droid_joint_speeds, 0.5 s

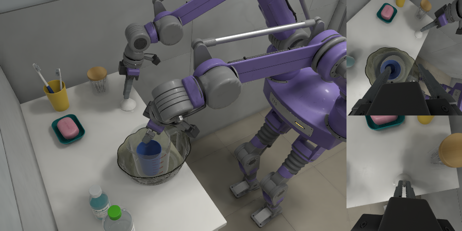R joints 10 28 106 0 67 5, 589 -294 59, 25 -7 -97, -26 -97 0, 9. L joints -6 41 78 29 81 -51, 614 -12 181, -2 -50 -87, -79 -53 32, 76. Torso joints 283. Camera 831 492 827, -33 -59 -74, -87 49 0

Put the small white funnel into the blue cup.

[0.09, 0.00, -0.32, 0.31, 0.14, -0.07, 1.00, 0.13, -0.02, 0.03, 0.36, 0.10, -0.06, 0.05, 0.000]
